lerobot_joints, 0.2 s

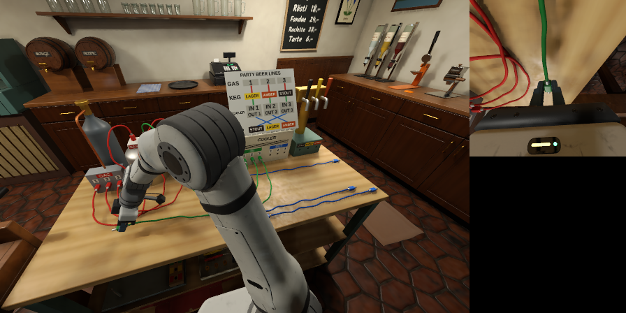R joints -41 23 110 42 38 -90, 416 431 856, -6 49 -87, -99 -15 -1, 15. Torso joints 350. Base. Camera 8 129 1396, 78 -20 -60, -24 -97 0
{"j1.pos": -40.9, "j2.pos": 23.2, "j3.pos": 109.6, "j4.pos": 42.5, "j5.pos": 37.7, "j6.pos": -89.8, "grip.pos": 14, "t1.pos": 350.1, "forward.pos": 0.0, "left.pos": 0.0, "turn_left.pos": 0.0}

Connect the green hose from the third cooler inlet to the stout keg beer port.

{"j1.pos": -38.8, "j2.pos": 18.7, "j3.pos": 105.4, "j4.pos": 29.6, "j5.pos": 45.0, "j6.pos": -81.7, "grip.pos": 0, "t1.pos": 350.2, "forward.pos": 0.1, "left.pos": 0.0, "turn_left.pos": 0.0}
